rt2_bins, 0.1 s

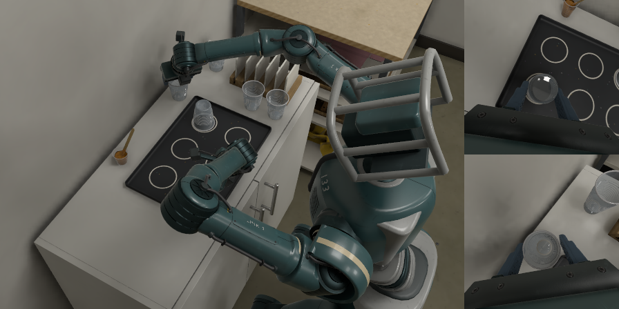R 685 -221 877, 37 -33 -87, -64 -77 1, 69. L 433 68 859, 50 9 -86, 18 -98 1, 51. Base. Camera 26 707 2002, 27 -54 -80, -88 -48 3

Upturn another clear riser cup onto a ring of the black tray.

0 128 128 128 128 128 128 95 128 128 128 129 128 128 141 128 128 128
